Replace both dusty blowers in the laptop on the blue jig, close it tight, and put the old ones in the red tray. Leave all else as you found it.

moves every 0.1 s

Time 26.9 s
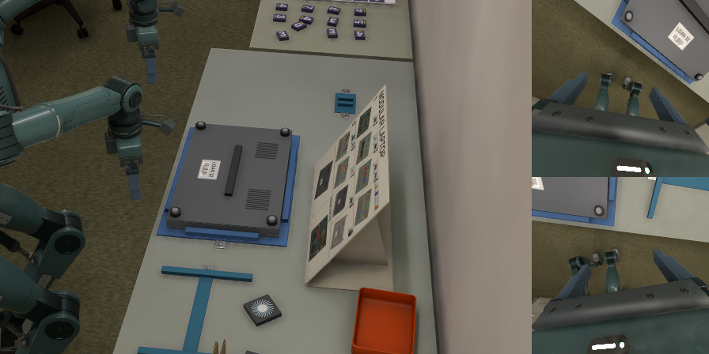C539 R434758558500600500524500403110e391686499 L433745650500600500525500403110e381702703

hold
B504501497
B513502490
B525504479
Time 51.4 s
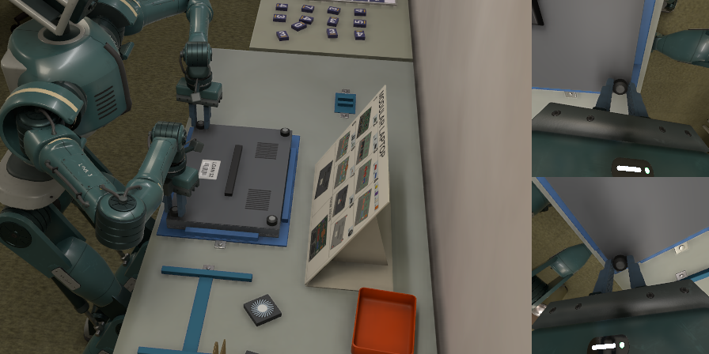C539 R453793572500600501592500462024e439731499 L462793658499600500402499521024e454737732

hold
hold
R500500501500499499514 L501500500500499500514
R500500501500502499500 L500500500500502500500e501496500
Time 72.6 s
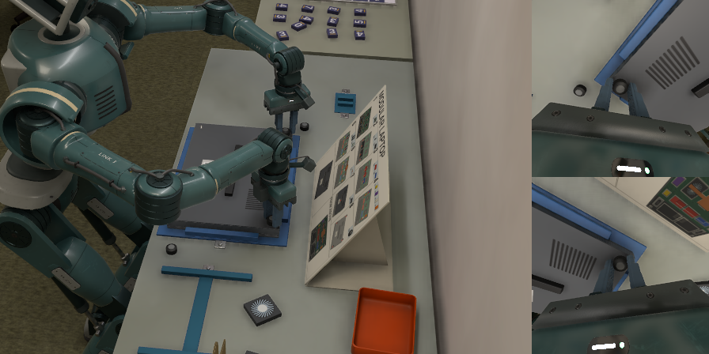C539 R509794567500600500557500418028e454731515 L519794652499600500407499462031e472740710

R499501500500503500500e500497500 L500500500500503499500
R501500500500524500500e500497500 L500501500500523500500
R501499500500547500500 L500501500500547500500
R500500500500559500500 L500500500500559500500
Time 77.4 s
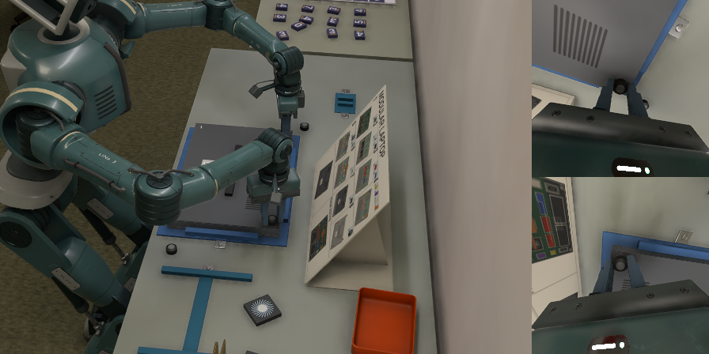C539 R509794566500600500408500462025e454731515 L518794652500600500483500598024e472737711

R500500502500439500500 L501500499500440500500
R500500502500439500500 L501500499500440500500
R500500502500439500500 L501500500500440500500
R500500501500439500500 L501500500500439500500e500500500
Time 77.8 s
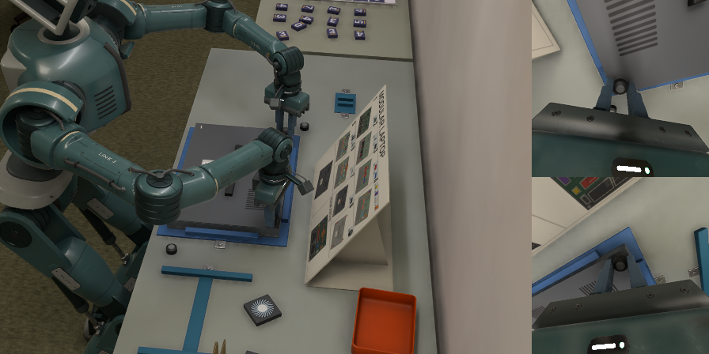C539 R509794566500600500473500404025e454731515 L518794652500600500412500548024e472739711

R500500501500439500500 L501500500500439500500
R500500501500440500500 L501500500500439500500
R500500501500444500500 L500500500500444500500
R500500501500464500500 L500500500500465500500
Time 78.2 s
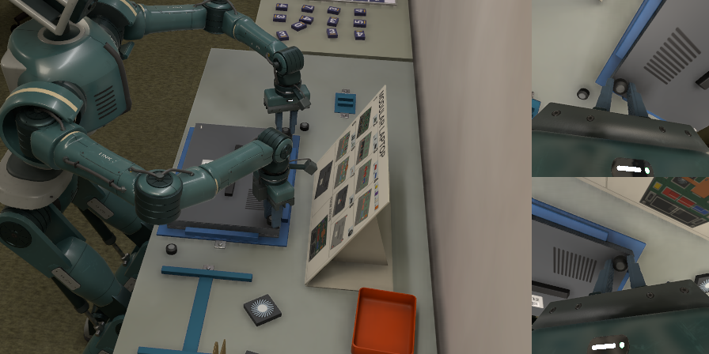C539 R509794566500600500553500415025e454731515 L518794652500600500405500468024e472740711

L500500500500487500500
hold
hold
R500500501500499500513 L500500500500499500514
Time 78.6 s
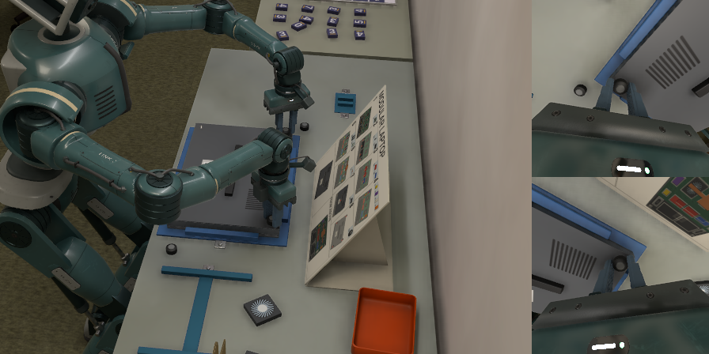C539 R509794566500600500557500418025e454731515 L519794652500600500407500463024e472740711

R500500501500502500500 L500500500500502500500
R500500500500524500500 L500500500500523500500
R500500499500548500500e499498499 L500500500500547500500
R500500499500558500500 L500500500500558499500
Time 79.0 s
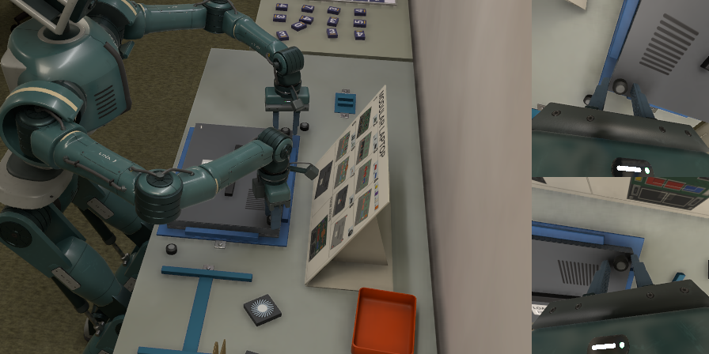C539 R509794567500600500516500401038e454731516 L518794652500600500400500506038e472739710

R500500500500561500500 L500500500500561499500
R500501500500561500500 L500500500500561500500
R500500500501561500500 L500500500500561500500
R500500500501561500500 L500500500500561500500
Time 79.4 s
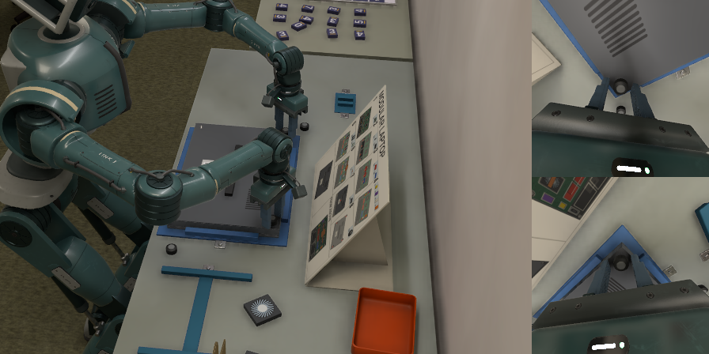C539 R509794567500600501432501427038e454731515 L518794652500600500444500583038e472738711

R500500500500560500500e500499500 L500500500500560500500
R500500500500560500500 L500500500500560500500
R500500500500561500500 L500500500500561499500
R499500500501561500500 L500500500500561499500
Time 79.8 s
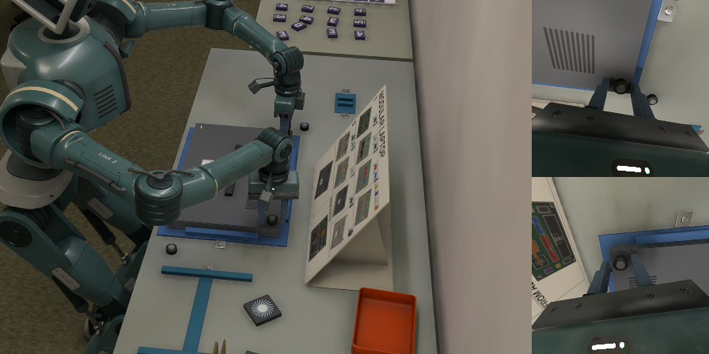C539 R509794567500600500400500508038e454732515 L518794652500600500529500596038e472737711

R500500500501560500500 L500500500500560500500
R500500500500560500500 L500500500500560500500
R500500500500560500500e501499501 L500500500500560500500
R500500500500560500500 L500500500500561500500
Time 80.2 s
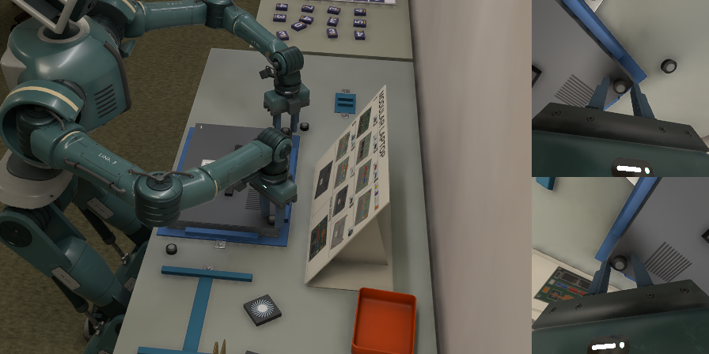C539 R509794567500600500443500582038e454732515 L518794652500600500593500537038e472736711

R500500500500560500500 L500500500500560500500
R500500500501561500500 L500500500500561500500
R500500500501561500500 L500500500500561499500
R500500500500561501500e500500500 L500500500500560499500
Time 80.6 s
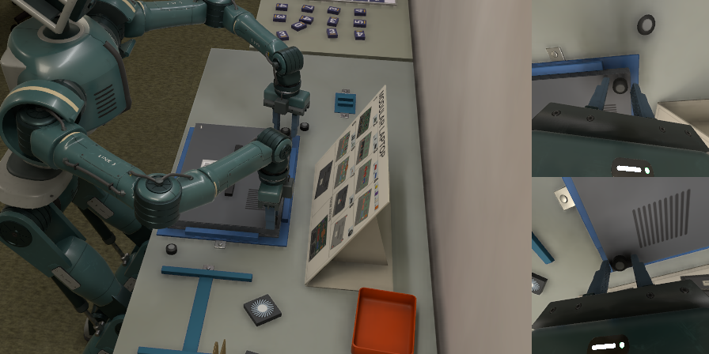C539 R509794567500600501530499596038e454733515 L518794652500600500587500450038e472735711

R500500500500560501500 L500500500500560500500e501496500
R500499500500561500500 L500500500500561500500
R500500500500561500500 L501499500500561500500
R500500500500561500500 L500500500501561500500
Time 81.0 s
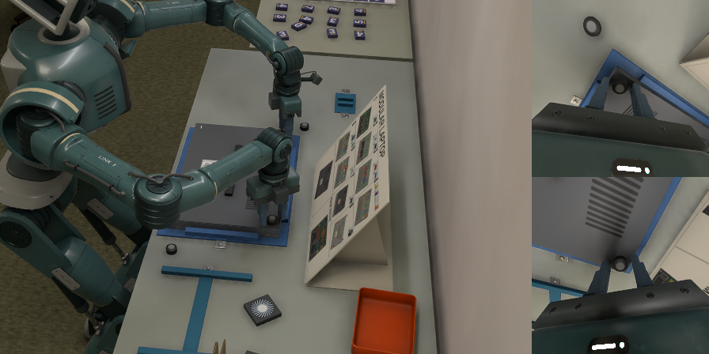C539 R509794567500600500593500536038e454734515 L519794652500600500515500401038e472734711

R500500500500561500500 L500500500501561500500
R500500500500560500500 L500500500500560500500
R500501500501556500484e500500500 L500500500500556500483
R500500500501537500500 L500501500500537500500
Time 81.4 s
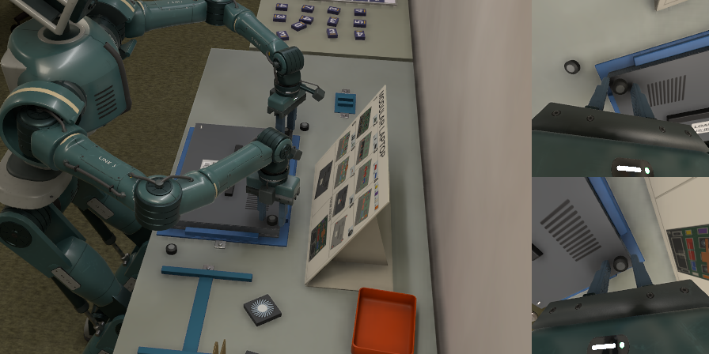C539 R509794567501600500589500455032e454735515 L519794652500600500437500423038e472733711

R500500500500511500500 L500500500500511500500
R500500500500479500500 L500500500500479500500
R500500500500453500500 L500500500500453500500
R500500500499442500500 L500500500500442500500
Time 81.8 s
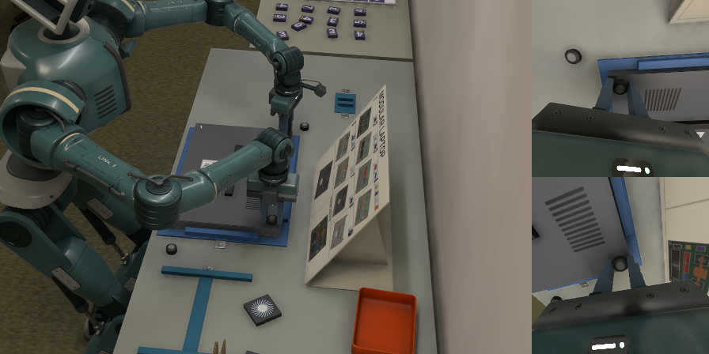C539 R509794567500600501600500494024e454734515 L519794652500600500472500404025e472734711

R500500500499440500500 L499500500500440500500e501499499
R500500500500439500500 L499500499500440500500
R501500500500439500500 L499500499499440500500
R501500500500439500500 L499500499499439500500
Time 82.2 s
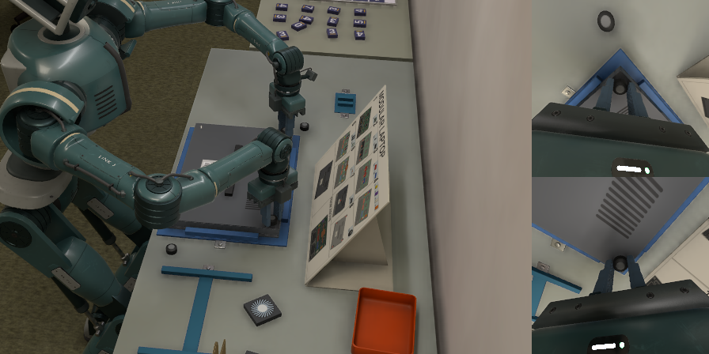C539 R509794567500600500567500574024e454734515 L519794652500600500557500418024e472734711

R501500500500439499500 L499500499499439500500
R501500500500439499500 L500500499499439500500
R501500501500440499500 L500500498499440500500
R501500501500439499500e502494501 L500500498499439500500
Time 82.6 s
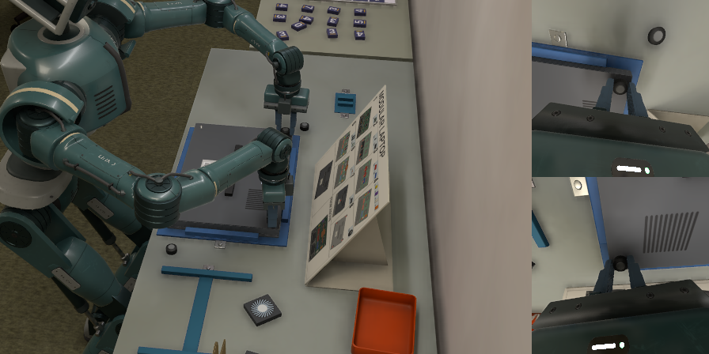C539 R508794566500600500484500599024e454733515 L518794653500600501600500495024e472735711

R501500501500439499500 L500500498499439500500e500500500
R501500501500440500500 L500500498499440500500
R501500501500439499500 L501500498499439500500
R501500502500439499500 L501500498499440500500
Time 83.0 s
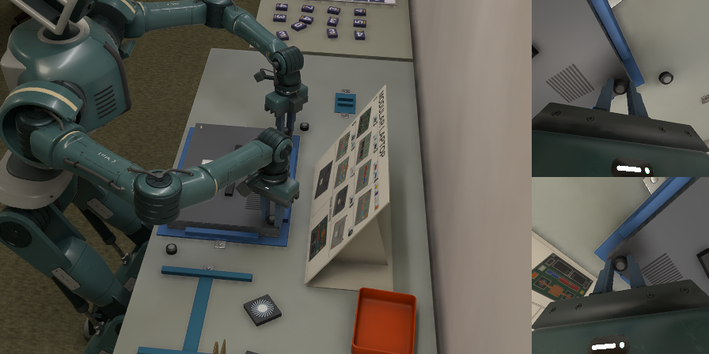C539 R509794566500600500413500549024e454731515 L518794652500600500566500575024e472736711

R501500502500439499500 L501500499499440500500
R501500502500439499500 L501500499499439500500
R500500502500439500500 L501500499499439499500
R500500502500439499500 L501500499500439499500
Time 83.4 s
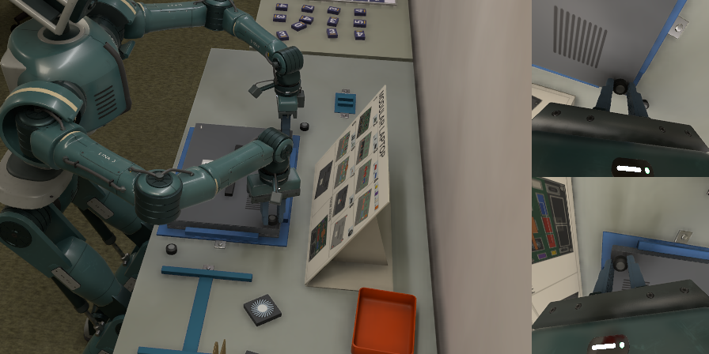C539 R509794566500600500408500462024e454731515 L518794652500600500483500598024e472737711

R500500502500439499500 L501500499499439500500e500501500
R500500502500439500500 L501500499499440500500
R500500502500439500500 L501500500500440500500
R499500502500439500500 L501500500500439500500
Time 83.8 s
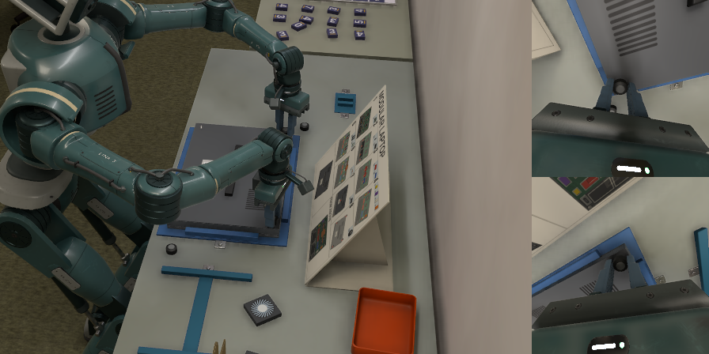C539 R509794566500600500472500404024e454731515 L518794652500600500412500548024e472738711

R499500501500439500500 L501500500500439500500
R499500501500439500500 L501500500500440500500
R499500501500444500500 L500500500500444500500
R499500501500465500500 L500500500500464500500
